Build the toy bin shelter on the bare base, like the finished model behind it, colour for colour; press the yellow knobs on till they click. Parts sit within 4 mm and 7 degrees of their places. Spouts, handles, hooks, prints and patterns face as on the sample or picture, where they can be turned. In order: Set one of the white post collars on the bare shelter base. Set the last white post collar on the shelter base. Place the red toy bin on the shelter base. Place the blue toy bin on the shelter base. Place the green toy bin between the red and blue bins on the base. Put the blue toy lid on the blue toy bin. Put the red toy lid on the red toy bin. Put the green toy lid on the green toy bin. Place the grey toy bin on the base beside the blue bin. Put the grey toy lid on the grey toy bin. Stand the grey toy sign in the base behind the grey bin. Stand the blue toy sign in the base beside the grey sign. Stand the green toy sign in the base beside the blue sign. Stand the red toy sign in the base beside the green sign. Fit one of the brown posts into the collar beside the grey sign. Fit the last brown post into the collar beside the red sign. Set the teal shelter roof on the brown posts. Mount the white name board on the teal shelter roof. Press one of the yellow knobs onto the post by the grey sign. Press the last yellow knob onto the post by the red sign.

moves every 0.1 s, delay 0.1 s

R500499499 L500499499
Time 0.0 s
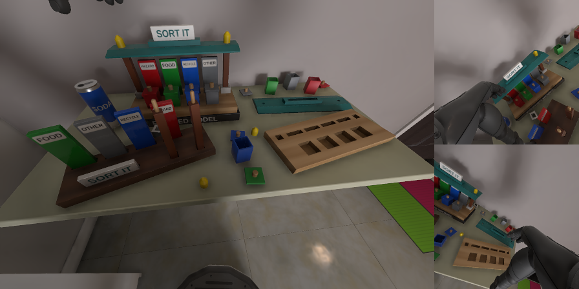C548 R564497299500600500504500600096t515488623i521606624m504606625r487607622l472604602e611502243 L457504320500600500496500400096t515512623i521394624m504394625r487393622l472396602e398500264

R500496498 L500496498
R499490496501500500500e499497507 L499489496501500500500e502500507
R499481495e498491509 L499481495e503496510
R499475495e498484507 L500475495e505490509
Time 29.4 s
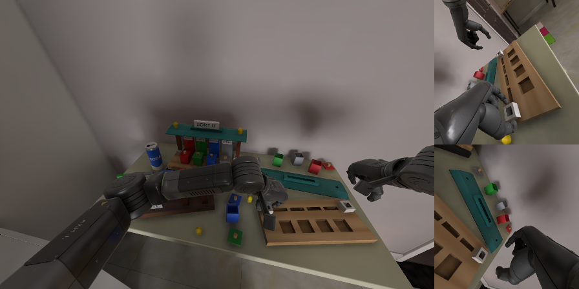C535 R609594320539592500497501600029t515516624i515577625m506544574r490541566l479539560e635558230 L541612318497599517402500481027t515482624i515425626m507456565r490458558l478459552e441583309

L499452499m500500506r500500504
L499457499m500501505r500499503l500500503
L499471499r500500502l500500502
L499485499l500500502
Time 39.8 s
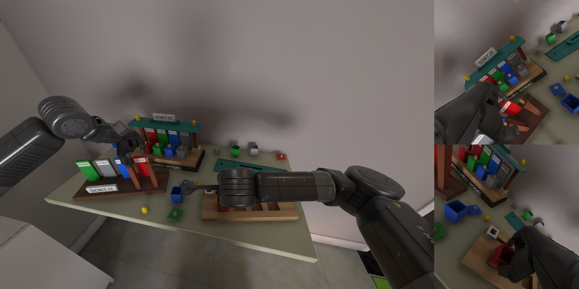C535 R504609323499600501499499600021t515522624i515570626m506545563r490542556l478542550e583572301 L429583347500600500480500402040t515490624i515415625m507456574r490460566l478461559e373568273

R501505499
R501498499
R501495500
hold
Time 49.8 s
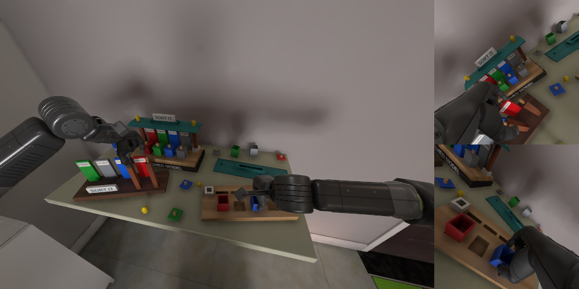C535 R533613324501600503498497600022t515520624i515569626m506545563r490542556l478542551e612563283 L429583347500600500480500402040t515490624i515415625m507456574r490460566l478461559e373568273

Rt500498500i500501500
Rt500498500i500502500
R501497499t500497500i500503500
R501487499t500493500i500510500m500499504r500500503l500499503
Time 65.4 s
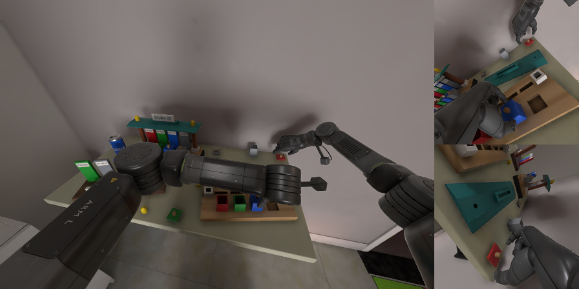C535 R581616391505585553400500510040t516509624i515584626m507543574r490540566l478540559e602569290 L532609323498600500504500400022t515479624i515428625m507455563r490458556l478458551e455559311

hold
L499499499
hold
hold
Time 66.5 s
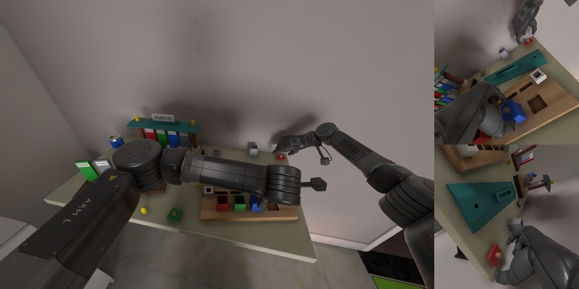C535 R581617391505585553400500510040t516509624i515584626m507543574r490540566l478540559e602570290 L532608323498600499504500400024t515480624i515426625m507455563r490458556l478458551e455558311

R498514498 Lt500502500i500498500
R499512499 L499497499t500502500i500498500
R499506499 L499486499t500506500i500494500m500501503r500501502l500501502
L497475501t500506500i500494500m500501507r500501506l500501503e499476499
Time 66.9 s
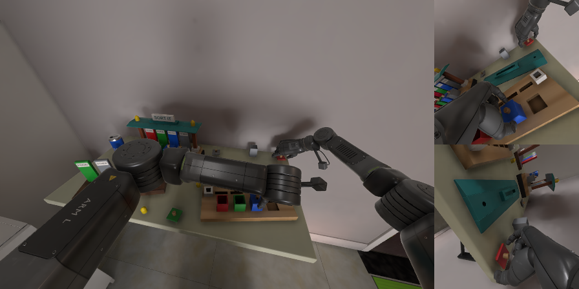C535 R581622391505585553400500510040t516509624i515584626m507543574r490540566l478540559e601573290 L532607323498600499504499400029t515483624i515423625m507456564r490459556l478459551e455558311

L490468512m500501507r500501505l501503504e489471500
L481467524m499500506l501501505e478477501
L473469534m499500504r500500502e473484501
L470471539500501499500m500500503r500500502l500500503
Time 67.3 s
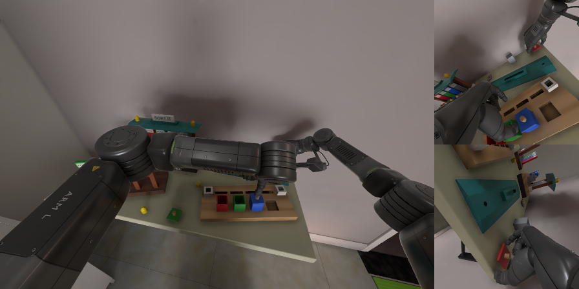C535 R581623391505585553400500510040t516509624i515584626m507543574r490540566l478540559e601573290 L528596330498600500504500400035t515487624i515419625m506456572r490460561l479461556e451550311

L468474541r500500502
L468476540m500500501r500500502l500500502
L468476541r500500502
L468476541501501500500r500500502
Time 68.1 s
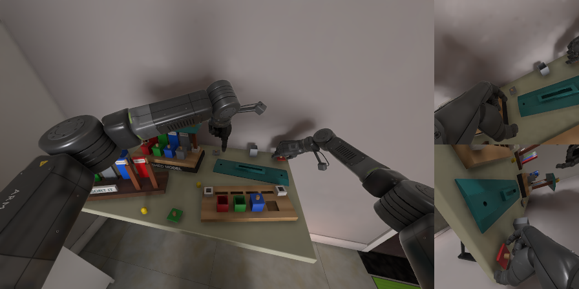C535 R581623391505585553400500510040t516509624i515584626m507543574r490540566l478540559e602573290 L502577367499600499501499400035t515488624i515419625m506457574r490460566l478461560e430543310

L466483543
L466484544
L467486543501501500500
L468489542
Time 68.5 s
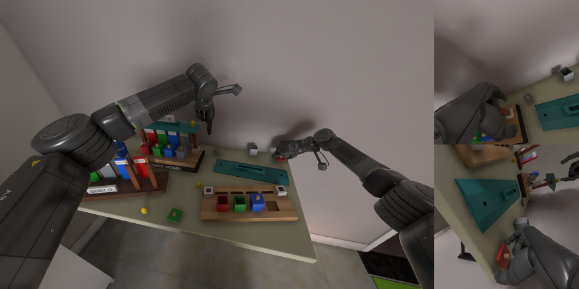C535 R581623391505585553400500510040t516509624i515584626m507543574r490540566l478540559e602573290 L489571385500600499500499400035t515488624i515419625m506457574r490460566l478461560e431542310

L473496535
L479503525
L488504513
hold
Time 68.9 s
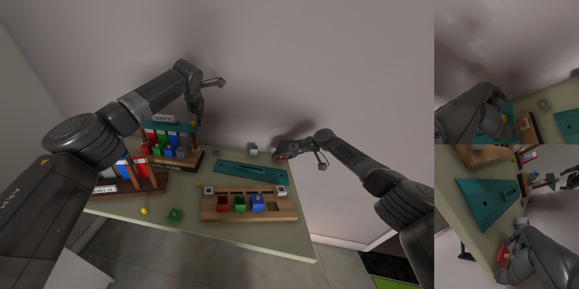C535 R581623391505585553400500510040t516509624i515584626m507543574r490540566l478540559e602573290 L480571396500600499500499400035t515488624i515419625m506457574r490460566l478461560e434543310

hold
hold
hold
hold
hold
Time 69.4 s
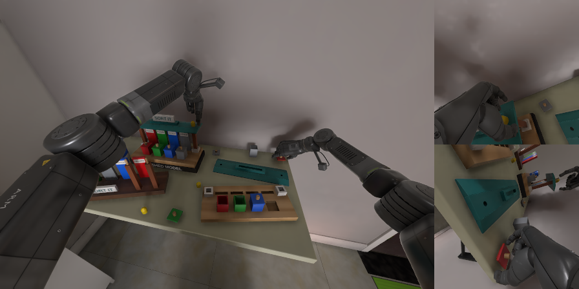C535 R581623391505585553400500510040t516509624i515584626m507543574r490540566l478540559e602573290 L480571396500600500500500400035t515488624i515419625m506457574r490460566l478461560e434543310

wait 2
R498499498t500505500i500495500
R498499498500499500500t500511500i500490500
Rt500511500i500489500
R498499499t500498500i500488500
Rt500502499i500499499
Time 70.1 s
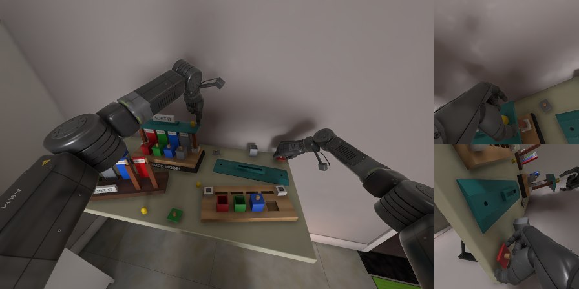C535 R582623391505585553400500509032t515512625i515576626m507543574r490540566l478540559e602573290 L480571396500600500500500400035t515488624i515419625m506457574r490460566l478461560e434543310

Rt500506499i501497499m500500498r500500498l501500498
Rm500500497r500500497
R497497498m500500497r500500497l501500497
R493489495500503500500m500500497r500500497
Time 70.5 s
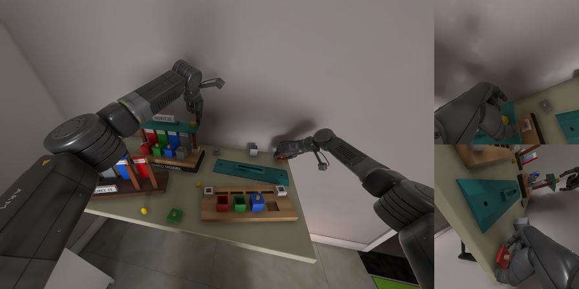C535 R581623391505585553400500509031t515511624i515572625m507543572r490540564l479540558e602573290 L480571396500600500500500400035t515488624i515419625m506457574r490460566l478461560e434543310

R488479490500506499500t500509499i500494499m500500497l500500498
R480477481500511499500t500509499i500492499m500500497r500501497l500500498
R471482473500515500500t501510499i501490498m500500497l500501498
R466486470500517501500m500500497r500501497l501501498e523479481
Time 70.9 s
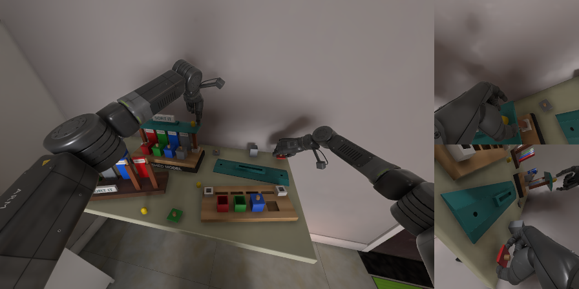C535 R577617387509585552401501517024t515518624i515570625m507543568r490540561l479540555e608570285 L480571396500600500500500400035t515488624i515419625m506457574r490460566l478461560e434543310

R464488469500518501500t501509499i501492498m500500497l500501498e515476488
R463489469500518501500t501510499i501491498r500501498l500501498e509482492
R462489469500518501500t500511499i501490498m500501498r500501498e503494497
R463489469500518500500l500501499e498501502
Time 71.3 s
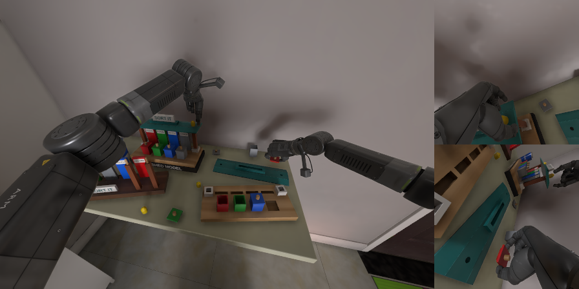C535 R562612374523585548410500543024t515518624i515569625m507544564r490541558l478541552e616561278 L480571396500600500500500400035t515488624i515419625m506457574r490460566l478461560e434543310

R463489469500519500500r500501499e493501508
R462489469500520500500t501511498i501489498m500501499l500500499
R462489469500521501500
R462489469500521501500
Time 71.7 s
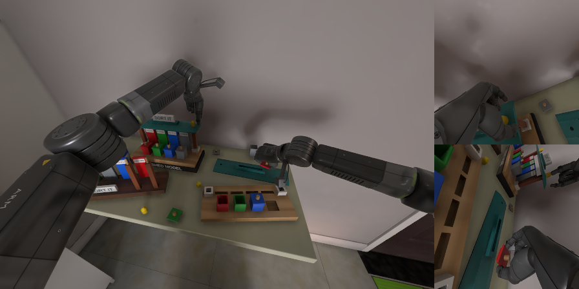C535 R548608362534585540424500565024t515518624i515570625m507545563r490542557l478542551e612561282 L480571396500600500500500400035t515488624i515419625m506457574r490460566l478461560e434543310

R462491468500521500500
R461492468500520500500
R461493468500520500500
R462495468499520500500e451491530
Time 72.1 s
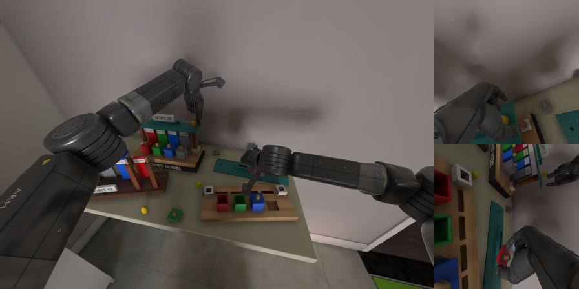C535 R533605349543585530445499583024t515518624i515570625m507545563r490542556l478542551e599562294 L480571396500600500500500400035t515488624i515419625m506457574r490460566l478461560e435543310

R463495468499521499500e445490529
R463495469500520499500e443491525
R463497468500520500500e441486521
R465497470500520500500e441477515
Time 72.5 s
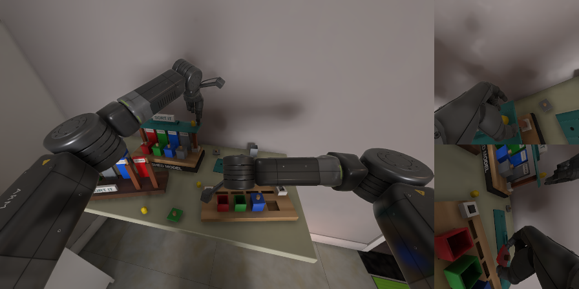C535 R518603336550585516470500595024t515518624i515570625m507545563r490542556l478542551e577557304 L480571396500600500500500400035t515488624i515419625m506457574r490460566l478461560e435543310

R467498471499519499500e442476510
R471501474499516500500e450482505
R476508478500513500500e458489502
R485508486500509500500e471493500
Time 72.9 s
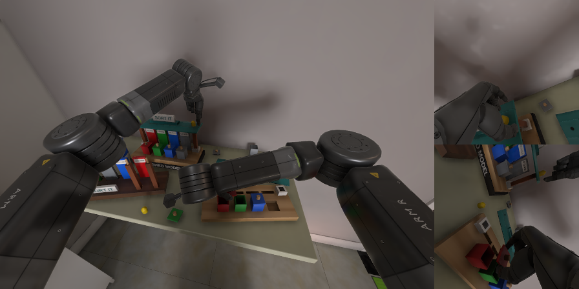C535 R505604325553585503494500600024t515518624i515570625m507545563r490542556l478542551e557550307 L481571396500600500500500400035t515488624i515419625m506457574r490460566l478461560e435543310

hold
R500500498
Rt500507499i501492498r499501499
Rt500504499i501495499m500499501r499500500l501500501
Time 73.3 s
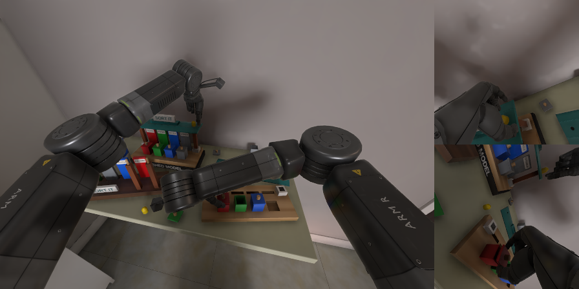C535 R502606323553585500499500600024t515518624i515570625m507545563r490542556l478542551e554549307 L480571396500600500500500400035t515488624i515419625m506457574r490460566l478461560e435543310

Rm500499502r500500502l501499502
Ri501496499m500499503r500499502
R501499499r500499502l500499502
R502500499
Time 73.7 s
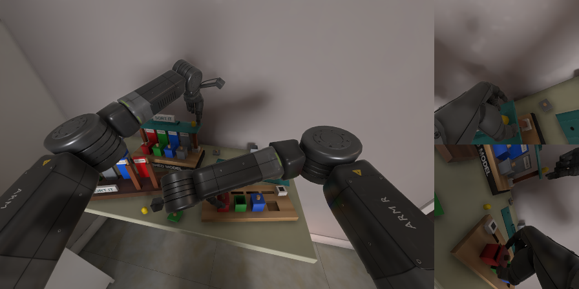C535 R502606323553585500499500600025t515517624i516570625m507544565r490542558l479541552e554549307 L480571396500600500500500400035t515488624i515419625m506457574r490460566l478461560e435543310

hold
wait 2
R500499500
R500499501502500499500e497497500
R500500502503499498500e494492499
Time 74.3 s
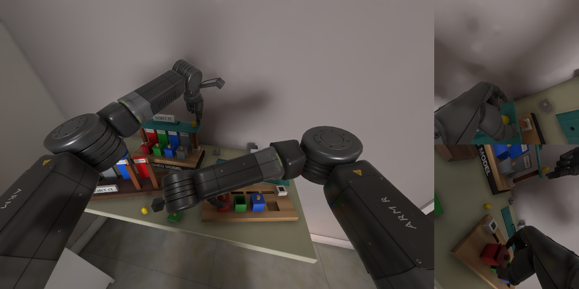C535 R503606323553585500499500600025t515518624i516570625m507544566r490541559l478540554e554549307 L480571396500600500500500400035t515488624i515419625m506457574r490460566l478461560e435543310

Re494488498
R500499500501500499500
R501501499e498493499
R500503499e497493499
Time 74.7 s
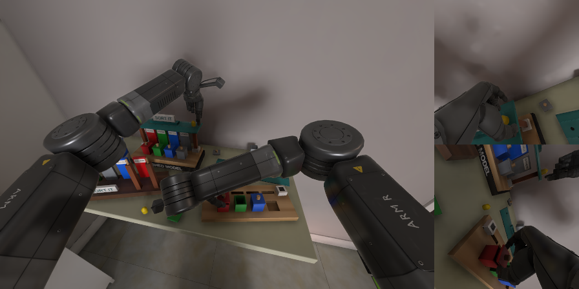C535 R503607324555583503499498600025t515518624i516570625m507544566r490541559l478540554e552545307 L481571396500600500500500400035t515488624i515419625m506457574r490460566l478461560e435543310

R500503500e498492499
R500504499e497493498 Le500497499
R501504499e496492498
R501503499e496492498
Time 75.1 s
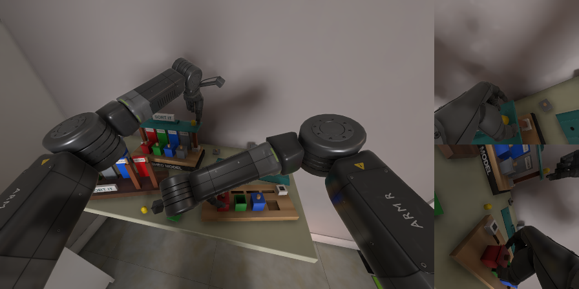C535 R503608324555583503499498600025t515518624i516570625m507544566r490541559l478540554e551542306 L481571396500600500500500400035t515488624i515419625m506457574r490460566l478461560e435542310

Re498496499
hold
hold
hold
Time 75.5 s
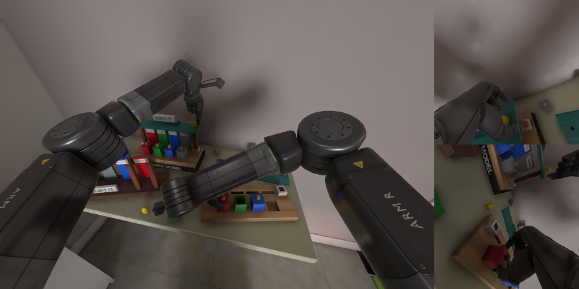C535 R503609324555583503499498600024t515518624i516570625m507544566r490541559l478540554e550541306 L480571397500600500500500400035t515488624i515419625m506457574r490460566l478461560e435542310

Rm500500501
Rt500502500i500498500
R501498499t500499500i500501500m500500499e500495499
Rm500500499e500495499
Rt500498500i500502500
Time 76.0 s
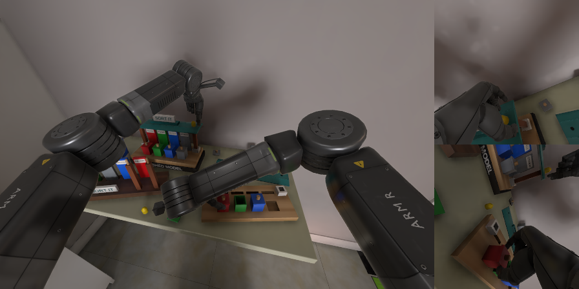C535 R503609324555584503499498600026t514516624i516571625m507544566r490541559l478540554e550539305 L480571396500600500500500400035t515488624i515419625m506457574r490460566l478461560e435542310

Rt500498500i500502500
R501497499t500497500i500503500
R501487499t500492500i500511500m500500504r500500502l500500502e500486496 Le501501500
R499477498500500501500t501494500m500500506r500498503l500500503e501478494
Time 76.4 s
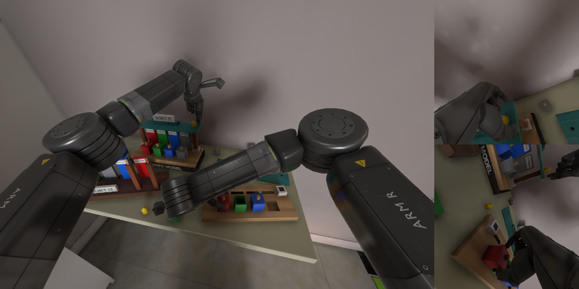C535 R503607324555583503499498600033t514512624i516576625m507544566r490541560l478540554e550538305 L480571396500600500500500400035t515488624i515419625m506457574r490460566l478461560e435542310

R489476497501502505500t501497500m500500506r500498504e499489497
R478482495501505510500i499503500m500500504e496512502
R470492494501508513500m500500503r500500502l501500502e492529507
R466500494501509515500r500500502e486531506
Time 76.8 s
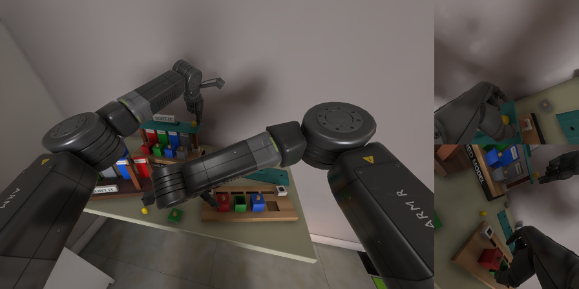C535 R495601323545589501505497600040t515509624i515584625m507544573r490539564l478540557e548539305 L480571396500600500500500400035t515488624i515419625m506457574r490460566l478461560e435542310

R464505494502509516500
R464508493502509516500r500501502l500499501
R464511492502509517500
R464514492502509517500
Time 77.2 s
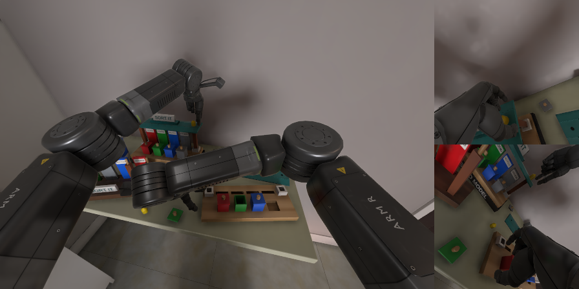C535 R479604320524597499519497598040t515509624i515584625m507544574r490540566l478539559e541548306 L481571396500600500500500400035t515488624i515419625m506457574r490460566l478461560e435542310

R465517492502508517500l501500501
R467519493502508515500
R474521494501506512500e485517497
R482521496501504509500
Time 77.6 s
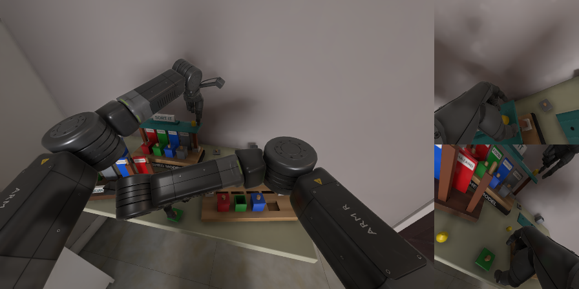C535 R465612318504600499530500595040t515509624i515584625m507544574r490540566l479539559e533556305 L481571396500600500500500400035t515488624i515419625m506457574r490460566l478461560e435542310

R492513498501502505500
R498505498
R501499499
hold
hold
